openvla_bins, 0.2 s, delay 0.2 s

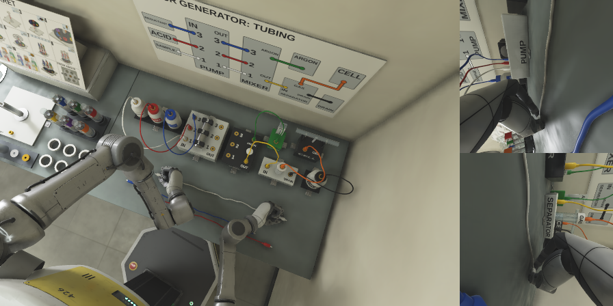R 202 261 1191, 78 38 49, 32 -92 22, 0, tips 17 39 133, 17 60 136, 7 47 76, -11 44 68. L -285 94 1231, -77 -13 62, -33 92 -22, 0, tips 16 -38 135, 17 -60 137, 7 -47 77, -11 -44 69. Base. Camera 1231, 0 -23 -97

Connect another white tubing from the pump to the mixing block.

127 124 113 128 128 128 0 127 120 132 126 137 133 128 128 126 128 129 126 129 125 114 128 128 128 0 127 136 132 126 120 133 128 128 127 128 128 126 128 128 128
